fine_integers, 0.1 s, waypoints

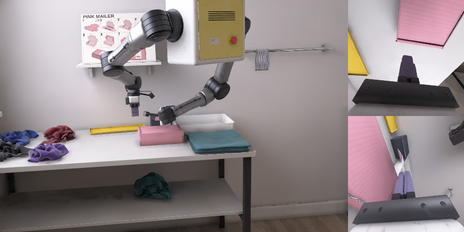R 429 -91 144, 82 -53 -22, 18 -12 98, 0. L 565 0 153, -1 0 -100, -84 54 0, 0. Base. Camera -1222 1207 591, 75 -63 -21, -64 -76 -3
42877,-9130,14371,16188,8874,7129,24,56488,-14,15270,15049,-27507,-8,0,0,0,0

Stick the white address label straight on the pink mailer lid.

41065,-7866,13771,16117,8773,7196,13,56420,16,15334,15226,-27438,157,0,-14,8,0
